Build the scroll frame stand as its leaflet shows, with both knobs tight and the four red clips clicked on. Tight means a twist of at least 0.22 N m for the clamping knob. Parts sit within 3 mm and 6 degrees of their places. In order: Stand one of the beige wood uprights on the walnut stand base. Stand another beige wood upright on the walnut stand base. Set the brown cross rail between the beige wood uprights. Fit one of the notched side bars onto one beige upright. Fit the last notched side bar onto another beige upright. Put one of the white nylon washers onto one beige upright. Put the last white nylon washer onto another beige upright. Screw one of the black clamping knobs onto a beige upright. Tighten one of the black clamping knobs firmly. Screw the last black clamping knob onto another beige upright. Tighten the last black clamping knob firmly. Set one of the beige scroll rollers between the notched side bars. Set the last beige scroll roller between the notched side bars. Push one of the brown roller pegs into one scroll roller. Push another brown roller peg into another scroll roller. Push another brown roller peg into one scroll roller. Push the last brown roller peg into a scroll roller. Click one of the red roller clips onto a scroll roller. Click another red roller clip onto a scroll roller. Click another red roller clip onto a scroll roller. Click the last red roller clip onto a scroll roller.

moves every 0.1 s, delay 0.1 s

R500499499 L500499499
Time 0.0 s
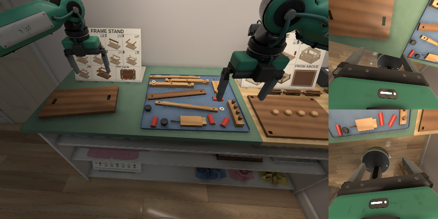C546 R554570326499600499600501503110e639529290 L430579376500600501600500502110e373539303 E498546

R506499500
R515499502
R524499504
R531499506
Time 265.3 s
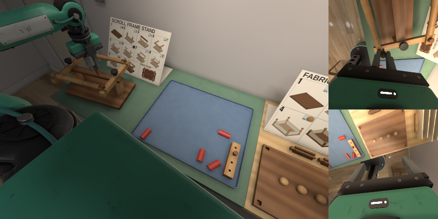C553 R625567262499600500580501440110e649533175 L424599379501600500569500573016e361546310 E537553

L446500513
L446500513e496497488
L447500514e497499491
L447500514500501501500e499500497
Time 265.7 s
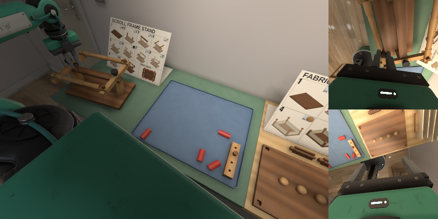C553 R625567262499600500580501440110e649533175 L401600385501600500569499572016e359543302 E537553

L447500514e500500500
L447499513e500502501
L450501512
L459507511501501500500
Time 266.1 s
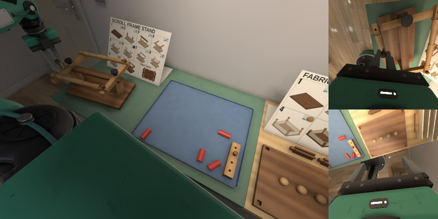C553 R625567262499600500580501440110e649533174 L377600392501600500570499571016e358544301 E537553

L469515508
L483517504
L494516501
L499509499
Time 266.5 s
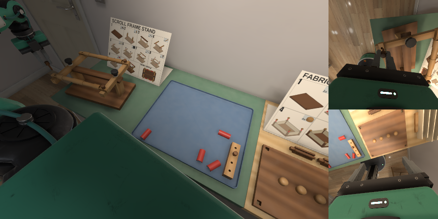C553 R625567262499600500580501440110e649533174 L363606396501600500571499571016e359544303 E537553

hold
hold
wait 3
L502498499
L503498498
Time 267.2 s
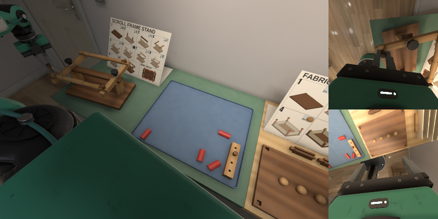C553 R625567262499600500580501440110e649533174 L363609396501600500571499571016e359544303 E537553

hold
hold
L502500494499500501500
L504501491499500502500
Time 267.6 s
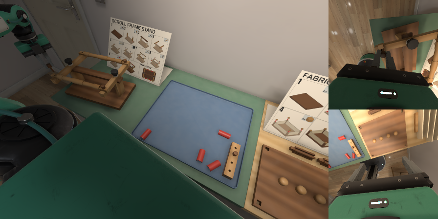C553 R625567262499600500580501440110e649533174 L364609396501600501571499571016e359544303 E537553

L503503492499500502500
L501505495
L501506497
L501505498
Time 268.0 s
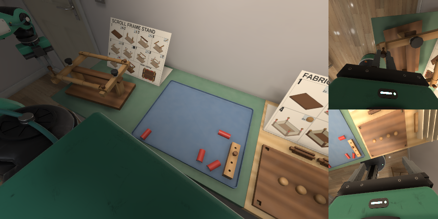C553 R625567262499600500580501440110e649533175 L365610394499600499571502571016e359543302 E537553

L500502499
L500500499
hold
hold
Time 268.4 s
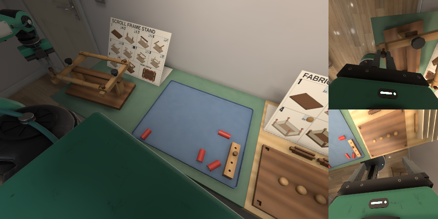C553 R625567262499600500580501440110e649533174 L365612393499600499571502571016e359543302 E537553

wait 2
L500503498
L500508498e500504500
L500511499
L500511499
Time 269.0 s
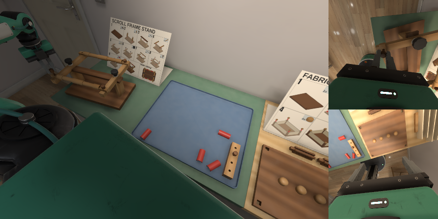C553 R625567262499600500580501440110e649533175 L365614393499600499571502571016e359544302 E537553

L500508499
L500505498
L500502498
hold
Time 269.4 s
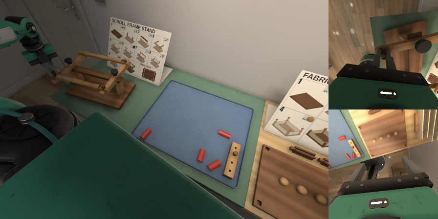C553 R625567262499600500580501440110e649533174 L365618393499600499571502571016e359544303 E537553

hold
L500500499
L500501499
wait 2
L501500499500500500512
hold
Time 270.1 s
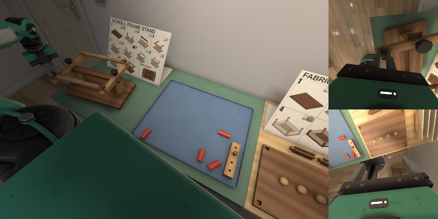C553 R625567262499600500580501440110e649533175 L365618394499600499571502571016e359544303 E537553

L500499499
hold
hold
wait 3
L500487498
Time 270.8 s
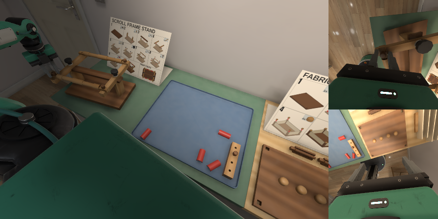C553 R625567262499600500580501440110e649533175 L365619393499600499571502571028e359544303 E537553

L502475498500500500504
L509469496500498500500
L519470493500497500500e498499493
L533481488500496500500e498500494
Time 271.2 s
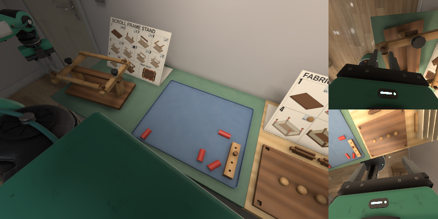C553 R625567262499600500580501440110e649533174 L367610393499600499570501571032e359543301 E537553

L546494484500496500500e498499493
L553499482500496500500e499500497
L554500481500496500500
L554500481500496499500
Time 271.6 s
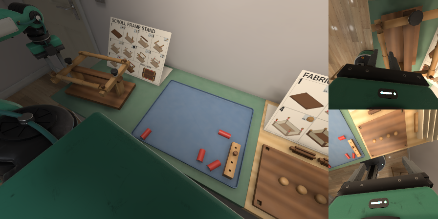C553 R625567262499600500580501440110e649533175 L384606387498600499566502575032e358543299 E537553

L553501481500496499500
L553501482500496499500
L553501482500496500500e505507516
L554500482500496500500
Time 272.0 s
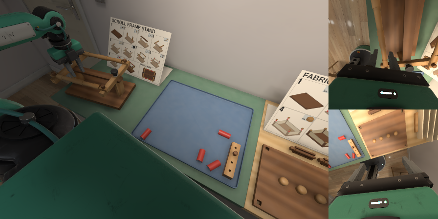C553 R625567262499600500580501440110e649533175 L407606379499600499561501579032e358542301 E537553

L554500482500496499500
L553501481500496499500
L552502480500496499500
L552503480500496499500
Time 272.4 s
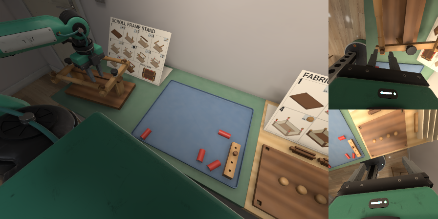C553 R625567262499600500580501440110e649533175 L431607371499600500556501583032e362545310 E537553

L552504479500496500500
L551505478500496500500
L551506478500496499500
L550506478500496499500
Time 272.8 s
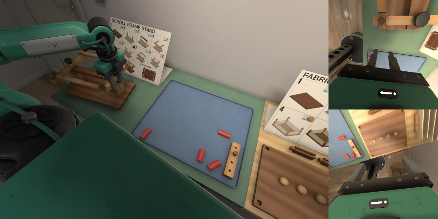C553 R625567262499600500580501440110e649533175 L453609363499600500550501586032e369550324 E537553

L550506477500496500500
L551507477500496500500e540518542
L551507477500496499500
L550506478501496499500
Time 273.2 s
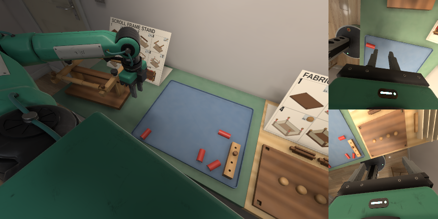C553 R625567262499600500580501440110e649533174 L475612353499600499545501589032e384558341 E537553

L549507477500496500500
L550508476500496500500
L550509476500496499500e558518527
L549510475500496499500e559515523
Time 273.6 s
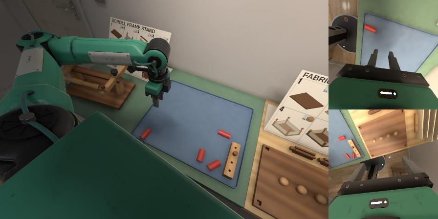C553 R625567262499600500580501440110e648533174 L497615343499600500539501592032e406566356 E537553

L548510474501496500500
L547511474501496500500
L547512474500496499500
L547512474500496499500
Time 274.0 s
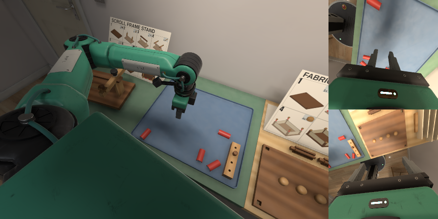C553 R625567262499600500580501440110e648533174 L518620332499600500534500594032e432573365 E537553

L546512473500496499500
L546512473500496499500
L546512474501496499500
L546513474501496499500
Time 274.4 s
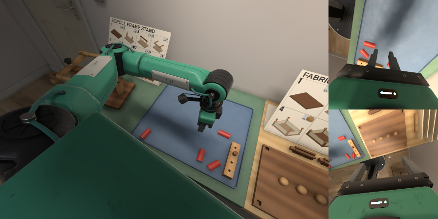C553 R625567262499600500580501440110e648533174 L539626321499600500527500596032e458580365 E537553

L546513474500496499500
L546512475500496499500
L544512476500496499500
L537514479500497499500
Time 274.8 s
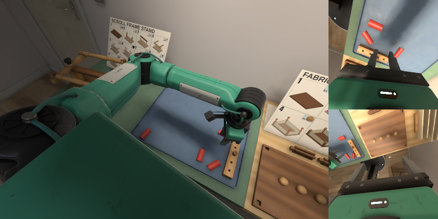C553 R625567262499600500580501440110e648533174 L560632309499600500521500598032e482586359 E537553

L528517484500497499500
L516518491
L505517497500499499500
L500509500
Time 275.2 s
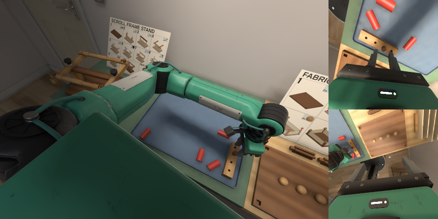C553 R624567262499600500580501440110e647533175 L573639302499600500517500599032e494590352 E537553

L499502500
hold
hold
hold
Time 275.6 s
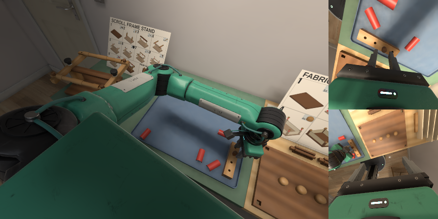C553 R624567262499600500580501440110e648533174 L573642302500600500517500599032e494591351 E537553

L498499501
L497499501
L497499501
L497500500
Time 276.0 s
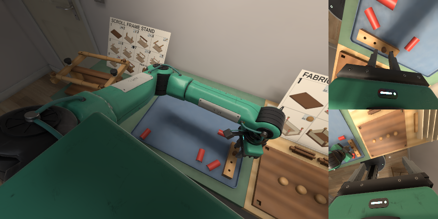C553 R624567262499600500580501440110e648533174 L573642302500600500517500599032e494591351 E537553

hold
hold
L500504501
L501509502500499501500
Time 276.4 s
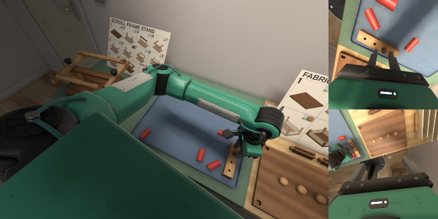C553 R624567262499600500580501440110e648533174 L573642302500600500517500599032e493591351 E537553

L500512501
L499512500
L499510500
L499506500
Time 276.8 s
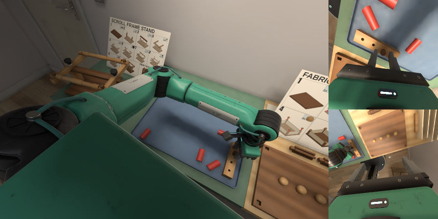C553 R624567262499600500580501440110e648533174 L573647303499600500516500599032e493593350 E537553

hold
L499500500
L499500500501500499468
hold
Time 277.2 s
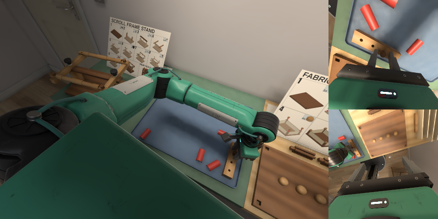C553 R624567262499600500580501440110e648533174 L573649303499600500516500599032e493594350 E537553

L498499500500500500500
hold
hold
hold
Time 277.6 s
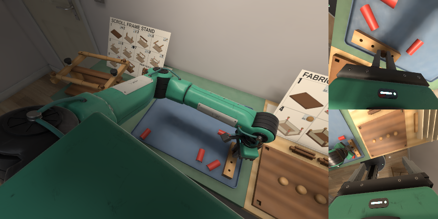C553 R624567262499600500580501440110e648533174 L573649303499600500516500599016e493594350 E537553

L499488499
L499476499
L499465500
L495459503500499500500
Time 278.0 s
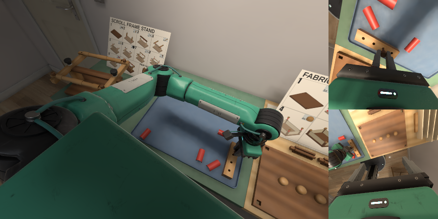C553 R624567262499600500580501440110e648533174 L573642303500600501516500599016e494592351 E537553

L482463512
L468472521500499500500
L460479528500498500500
L456483530
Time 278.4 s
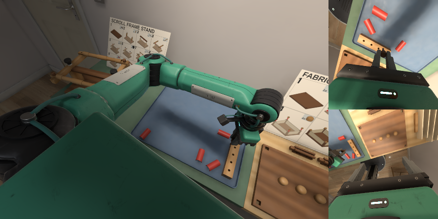C553 R624567262499600500580501440110e648533175 L564628310500600501514499599016e487584357 E537553

L456484530499499501500
L456485530499498501500
L457485530500498500500
L456485530
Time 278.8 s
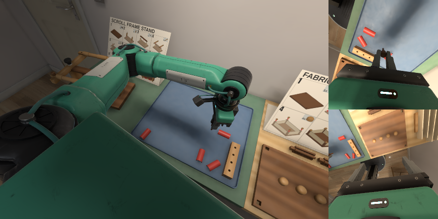C553 R625567262499600500580501440110e648533174 L546621323500600500511500599016e466580364 E537553

L456485530500499501500
L456485530500498501500
L457485530500498500500
L457485530500498500500
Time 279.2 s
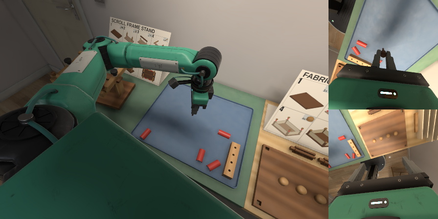C553 R625567262499600500580501440110e648533174 L527615336500600500509500600016e443574366 E537553

L456485530
L456486530500499500500
L456487530500498500500
L456488530e455483483
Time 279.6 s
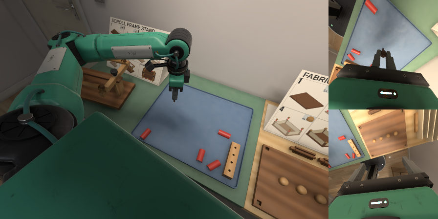C553 R625567262499600500580501440110e648533174 L509609350501600500507500600016e420568362 E537553

L456490531500499501500
L456491530500498500500
L456492530
L456492530500498500500
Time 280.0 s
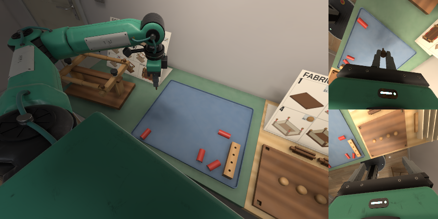C553 R625566262499600500580501440110e648533174 L490605363501600500505500600016e400562353 E537553

L456492531
L455492531501499501500
L456492530501498501500
L456492530500498500500
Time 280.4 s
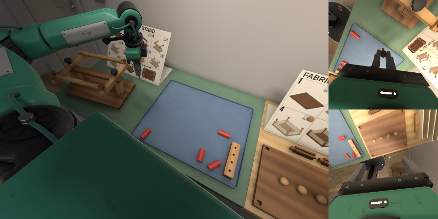C553 R625566262499600500580501440110e648533174 L471602377500600500503500600016e386557343 E537553

L456493530
L456494530501499500500
L456494530501498500500
L455495531
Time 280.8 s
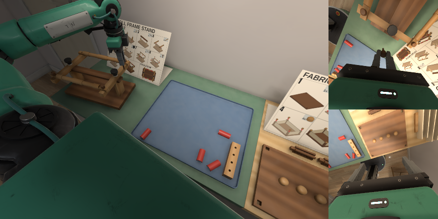C553 R625566262499600500580501440110e649533174 L452599391501600500501500600016e378554335 E537553

L456497530500498501500
L456498530
L456499530501498500500
L456500530501498500500
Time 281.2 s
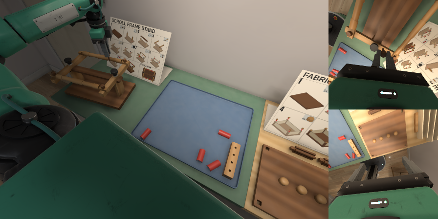C553 R625566262499600500580501440110e649533174 L432598405501600500498500600016e375553332 E537553

L456499530
L456499530500499501500
L456500530500498501500
L457500531
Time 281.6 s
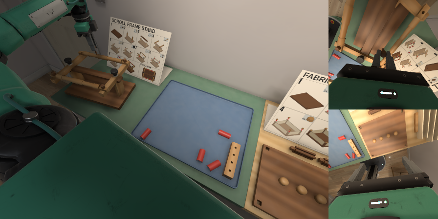C553 R625566262499600500580501440110e649533174 L413598419501600499496501600016e376553333 E537553

L457500531501499500500
L457500531501498501500e518503520
L457499530501498501500
L459500529
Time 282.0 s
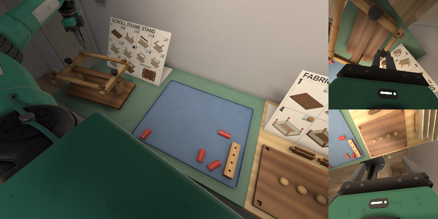C553 R625567262499600500580501440110e649533174 L394600433501600500493501600016e382556339 E537553

L467508523501499501500
L477514517
L487516509501499501500
L496515503
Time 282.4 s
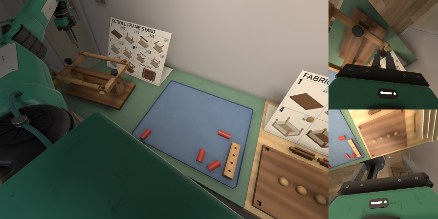C553 R625567262499600500580501440110e649533174 L380605442502600500492500600016e394557349 E537553

L500508500
hold
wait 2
L501499498
L503500498501500501500
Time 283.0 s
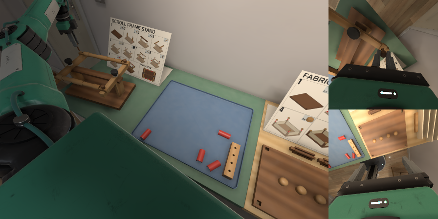C553 R625567262499600500580501440110e649533174 L380608443501600500491500600016e396558351 E537553

L507501498502500501500
L508503497
L505505497501500500500
L503506498
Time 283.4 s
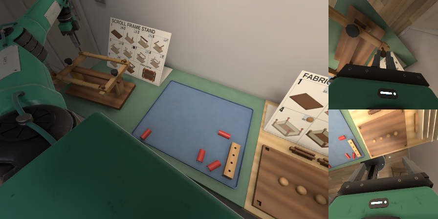C553 R625567262499600500580501440110e649533174 L382609443500600502491498600016e393559349 E537553

L502506499
L501504498
hold
hold
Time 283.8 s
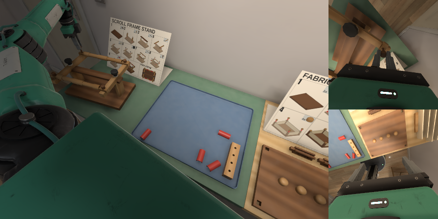C553 R625567262499600500580501440110e649533174 L383612442500600502491498600016e392560348 E537553

hold
hold
hold
L502498498
L502497497
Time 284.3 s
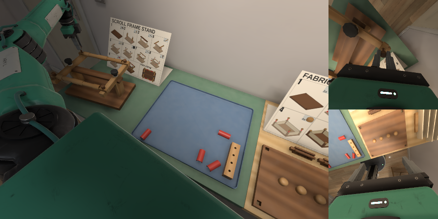C553 R625567262499600500580501440110e649533174 L383612442500600502491498600016e392560348 E537553

hold
L501498498
hold
hold
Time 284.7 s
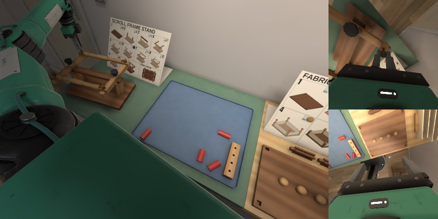C553 R625567262499600500580501440110e649533174 L383612442500600502491498600016e392560348 E537553

L501501498
L500506499
L499509499
L499511499
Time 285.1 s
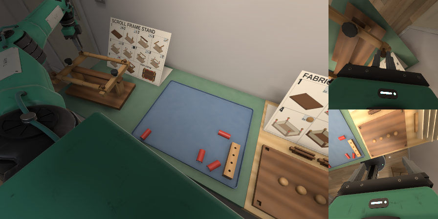C553 R625567262499600500580501440110e649533174 L383614442500600502491498600016e392560348 E537553

L500510498
L500507498
L500503498
hold
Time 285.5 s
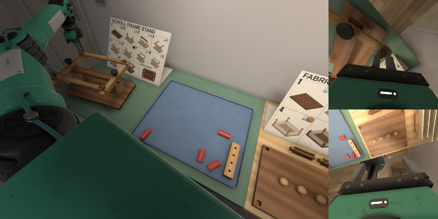C553 R625567262499600500580501440110e649533174 L383618442500600502491498600016e392562348 E537553

hold
L501498499500500500512
hold
hold
L500498498
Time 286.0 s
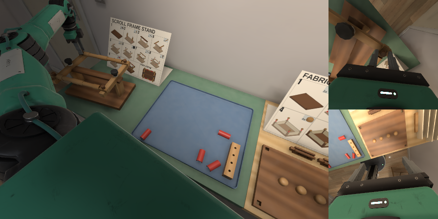C553 R625567262499600500580501440110e649533174 L383618443500600502491498600028e393562348 E537553

hold
L500498498
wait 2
L500487498
L501475497500499500500
L503464496501497500500
